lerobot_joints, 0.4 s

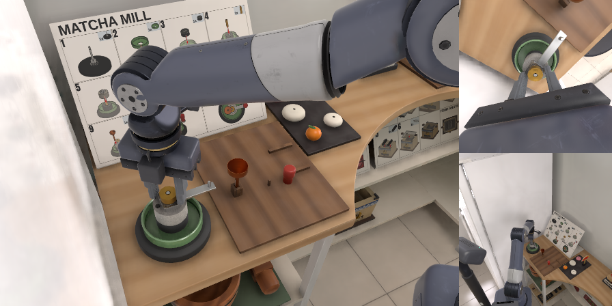R joints 13 48 62 -1 70 83, 601 -126 110, 0 -1 -100, -99 10 0, 38. Torso joints 516. Camera 453 244 596, 9 -70 -71, -99 -14 1
{"j1.pos": 12.9, "j2.pos": 47.8, "j3.pos": 62.4, "j4.pos": -0.6, "j5.pos": 69.8, "j6.pos": 83.1, "grip.pos": 35, "t1.pos": 515.9}

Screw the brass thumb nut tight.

{"j1.pos": 13.0, "j2.pos": 48.0, "j3.pos": 62.1, "j4.pos": -0.4, "j5.pos": 70.1, "j6.pos": 31.3, "grip.pos": 35, "t1.pos": 515.9}
